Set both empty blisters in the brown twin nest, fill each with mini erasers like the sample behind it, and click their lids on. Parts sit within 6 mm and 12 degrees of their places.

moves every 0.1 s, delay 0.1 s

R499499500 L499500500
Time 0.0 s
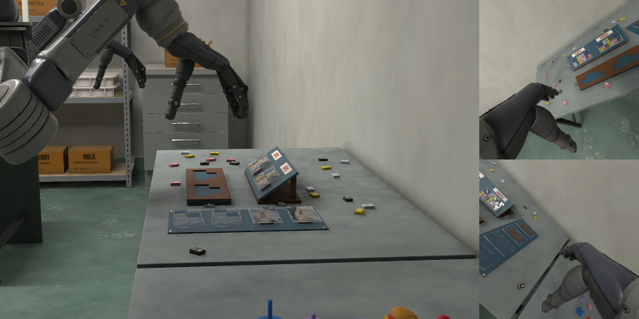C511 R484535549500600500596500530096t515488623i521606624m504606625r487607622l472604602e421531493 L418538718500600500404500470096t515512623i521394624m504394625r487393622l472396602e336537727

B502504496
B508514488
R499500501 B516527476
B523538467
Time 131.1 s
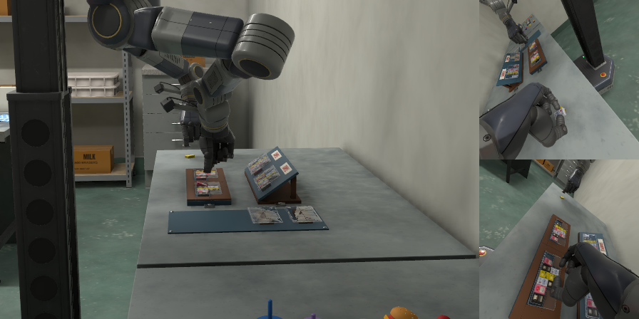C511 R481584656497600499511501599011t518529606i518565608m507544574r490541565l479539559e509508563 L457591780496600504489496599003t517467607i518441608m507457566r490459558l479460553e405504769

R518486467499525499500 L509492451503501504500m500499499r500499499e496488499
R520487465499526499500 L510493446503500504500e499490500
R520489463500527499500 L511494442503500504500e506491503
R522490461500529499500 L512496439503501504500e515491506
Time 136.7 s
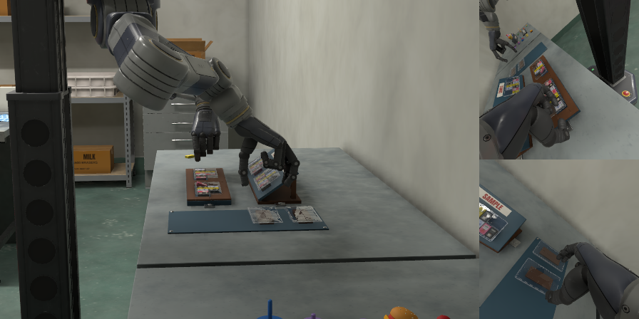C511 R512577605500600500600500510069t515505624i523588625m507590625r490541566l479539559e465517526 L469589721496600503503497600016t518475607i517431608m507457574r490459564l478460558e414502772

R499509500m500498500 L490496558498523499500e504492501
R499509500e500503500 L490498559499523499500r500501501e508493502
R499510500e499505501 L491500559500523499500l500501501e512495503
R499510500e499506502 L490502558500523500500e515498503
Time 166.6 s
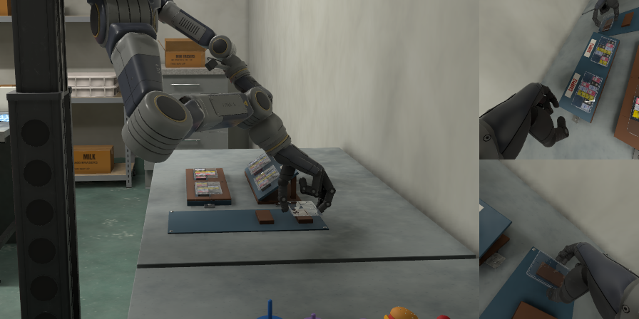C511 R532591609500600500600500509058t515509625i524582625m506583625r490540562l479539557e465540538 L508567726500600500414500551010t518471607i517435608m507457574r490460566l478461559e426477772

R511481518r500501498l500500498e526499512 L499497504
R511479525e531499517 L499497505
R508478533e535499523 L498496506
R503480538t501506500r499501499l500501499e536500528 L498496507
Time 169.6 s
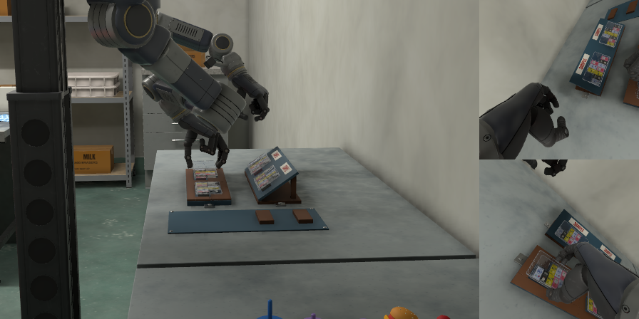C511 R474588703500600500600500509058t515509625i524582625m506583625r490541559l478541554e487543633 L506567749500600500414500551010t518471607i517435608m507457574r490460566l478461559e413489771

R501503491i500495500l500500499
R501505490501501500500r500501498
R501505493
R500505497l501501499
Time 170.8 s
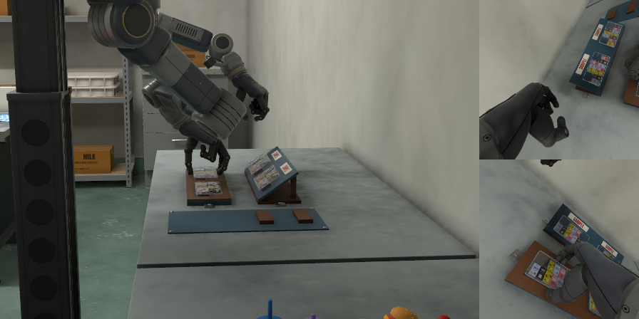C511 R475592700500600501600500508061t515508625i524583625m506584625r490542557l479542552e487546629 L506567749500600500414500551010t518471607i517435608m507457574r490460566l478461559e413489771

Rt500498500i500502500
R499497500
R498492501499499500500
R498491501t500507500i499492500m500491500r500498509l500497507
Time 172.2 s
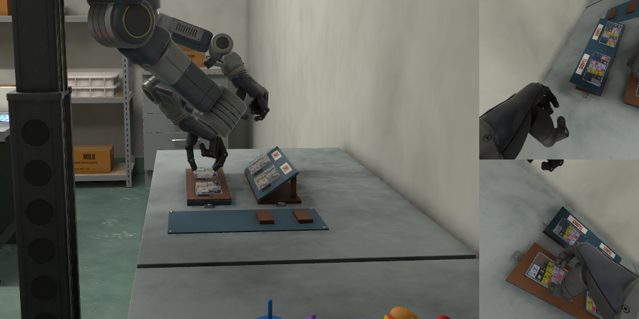C511 R475589700500600500600500509039t516519625i523574625m506574625r491540566l479539559e487545631 L506567749500600500414500551010t518471607i517435608m507457574r490460566l478461559e413489771

R499505499
R499507499
R499510499t500500499
R499511499i501501500
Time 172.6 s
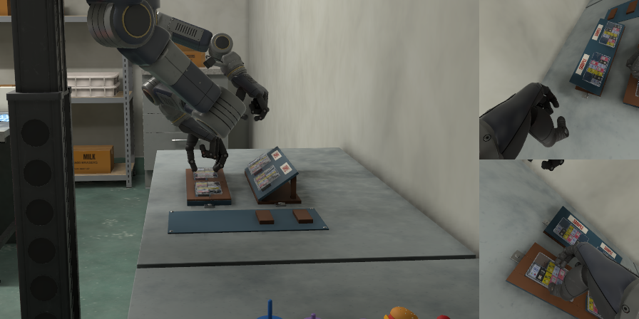C511 R475590701500600500600500509040t515519625i523573625m506574625r490540566l479539559e487545630 L505567749500600500414500551010t518471607i517435608m507457574r490460566l478461559e413489771

R499511498m500501501
R499511498t500502500i501502501
Ri501500501m500500501
R498511498t501507500i500498500m500498500r500500497l500500498
Rt501508500
Rl500500497
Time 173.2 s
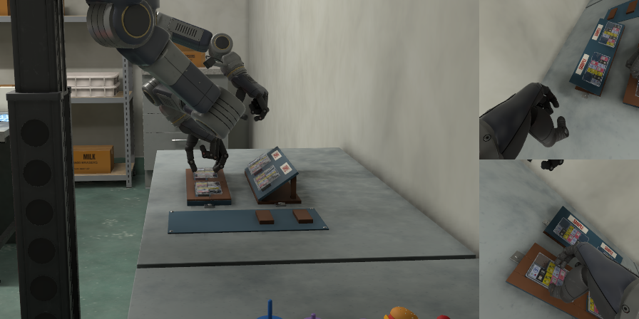C511 R475590701500600501600499509040t515518624i523572625m506573625r490540566l479540559e487545630 L505567749500600500414500551010t518471607i517435608m507457574r490460566l478461559e413490771

R498505498m500498500r500500497
R498495498l501500498e503496502
R502485495t501504499i500499500m500501500
R508480489t500490501i501510501m500510501r500500501l500500501
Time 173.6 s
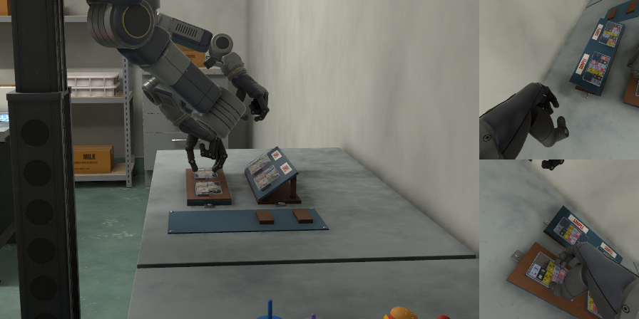C511 R475590700500600500600500509033t515523624i523572625m506571625r490540562l479540556e487545631 L506567749500600500414500551010t518471607i517435608m507457574r490460566l478461559e413490771

R514480481t499478501i501519501m500520501r500500502l500499502
R521480474t499476501i500521501m500521501l500499503
R526480468i500514500m500514500r500500502e519497470
R529481464i500506499r500500502l500500502e520496464
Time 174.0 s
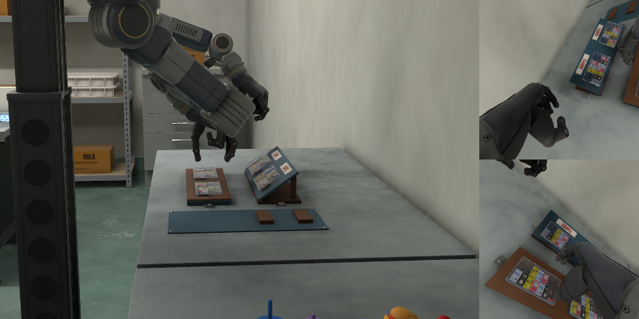C511 R482581693500600500600500509067t515507625i524588626m506588626r490540563l479539557e493544624 L506567749500600500414500551010t518471607i517435608m507457574r490460566l478461559e413489771

R532483462r500500502e517496459
R533485460e514497455
R533486459e511496454
R533488460e507495453
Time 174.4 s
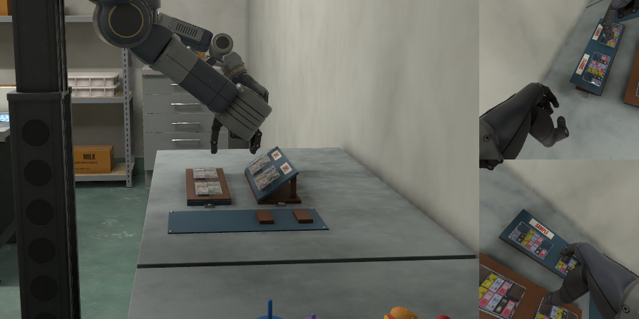C511 R496573677500600500600500509080t515499625i524594625m506594626r490540565l478539559e501542605 L506567749500600500414500551010t518471607i517435608m507457574r490460566l478461559e413489771

R533489461e503494453
R532491461e500494453
R532492461e496494454
R533493460e491494454
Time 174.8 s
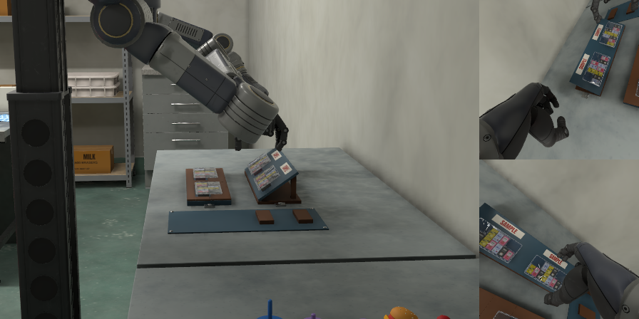C511 R511568659500600500600500509080t515499625i524594625m506594626r490540566l478539559e502540584 L506567749500600500414500551010t518471607i517435608m507457574r490460566l478461559e412490771

R534495459e487493455
R535496457e484493456
R535498458e482493461
R532500462e482495468
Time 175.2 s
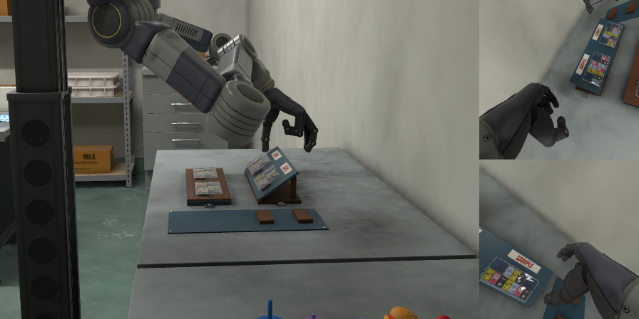C511 R527566642500600500600500509080t515499625i524594625m506594626r490540566l478539559e497537563 L506567749500600500414500551010t518471607i517435608m507457574r490460566l478461559e412490771

R526502469e485496476
R517503477
R510503486
hold
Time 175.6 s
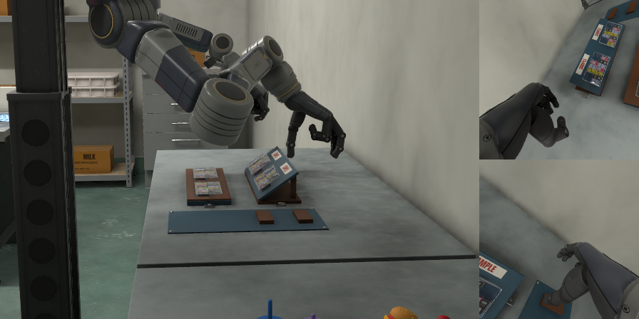C511 R539567628500600500600500509080t515499625i524594625m506594626r490540566l478539559e490535552 L506567749500600500414500551010t518471607i517435608m507457574r490460566l478461559e412490771

hold
hold
hold
hold
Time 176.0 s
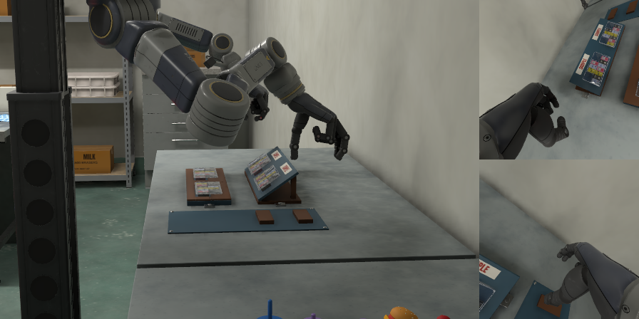C511 R540567627500600500600500509080t515499625i524594625m506594626r490540566l478539559e489536551 L506567749500600500414500551010t518471607i517435608m507457574r490460566l478461559e412490771

hold
hold
hold
hold
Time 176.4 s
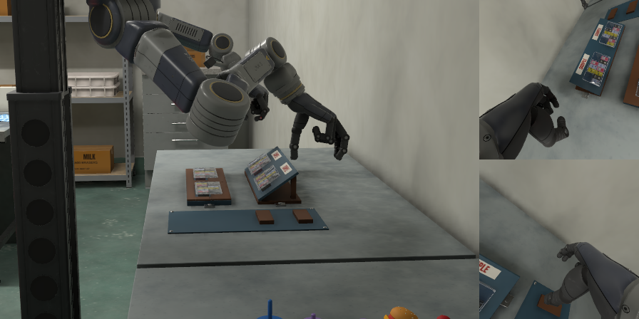C511 R540567627500600500600500509080t515499625i524594625m506594626r490540566l478539559e489536551 L506567749500600500414500551010t518471607i517435608m507457574r490460566l478461559e412490771

hold
hold
hold
hold
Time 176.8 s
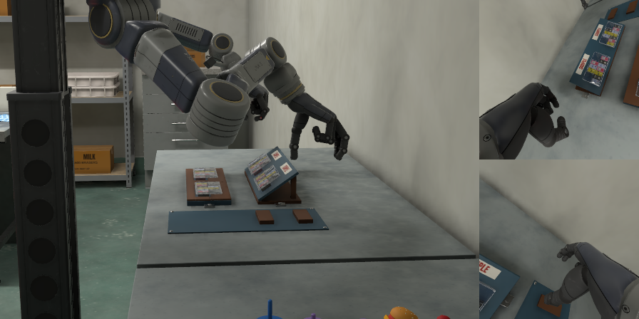C511 R540567627500600500600500509080t515499625i524594625m506594626r490540566l478539559e489536551 L506567749500600500414500551010t518471607i517435608m507457574r490460566l478461559e412490771

done
